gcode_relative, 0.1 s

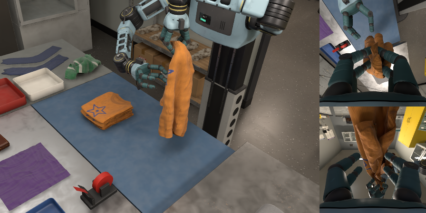R 478 32 367, 0 99 10, -100 0 0, 53, tips 19 -35 131, 19 34 131, -19 34 131, -19 -34 131. L 459 77 510, 0 1 -100, -91 42 1, 0, tips 19 10 128, 19 -6 127, -19 -8 129, -19 9 129. Base. Camera 1217 715 994, -59 -53 -60, -70 71 7

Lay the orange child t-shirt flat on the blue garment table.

T1 G91 G1 X-0.1 Y10.1 Z0.4 A0.0 B0.0 C0.0 S50.7
T1 M100 (index) 0.0 -1.8 0.0
T1 M100 (middle) 0.0 -1.8 0.0
T1 M100 (ring) 0.0 1.8 0.0
